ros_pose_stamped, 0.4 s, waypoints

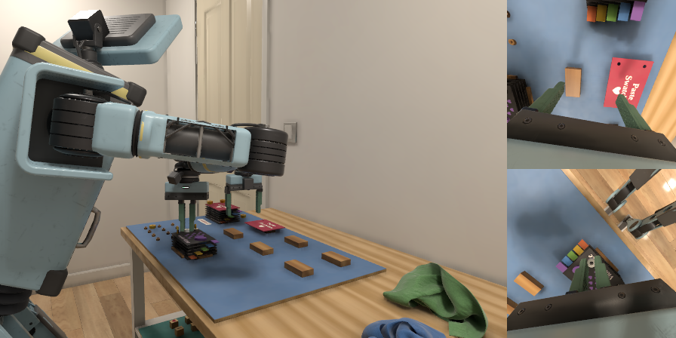R 322 -53 95, -6 -11 -99, -86 51 0, 13. L 567 66 87, 0 1 -100, 99 -14 0, 95. Base. Camera -22 -947 358, 52 85 -11, 85 -53 1
right_pose: {position: {x: 0.3222, y: -0.0528, z: 0.0948}, orientation: {x: 0.492, y: -0.868, z: 0.031, w: 0.052}}
right_gripper: {position: 0.0129}
left_pose: {position: {x: 0.5666, y: 0.0660, z: 0.0871}, orientation: {x: -0.754, y: -0.657, z: -0.003, w: 0.004}}
left_gripper: {position: 0.0950}
base: {forward: 0.0000, left: 0.0000, turn_left: 0.000}

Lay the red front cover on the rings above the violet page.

right_pose: {position: {x: 0.3323, y: 0.0327, z: 0.1044}, orientation: {x: 0.492, y: -0.869, z: 0.029, w: 0.050}}
right_gripper: {position: 0.0000}
left_pose: {position: {x: 0.6408, y: 0.0761, z: 0.0629}, orientation: {x: -0.720, y: -0.694, z: -0.008, w: 0.004}}
left_gripper: {position: 0.1062}
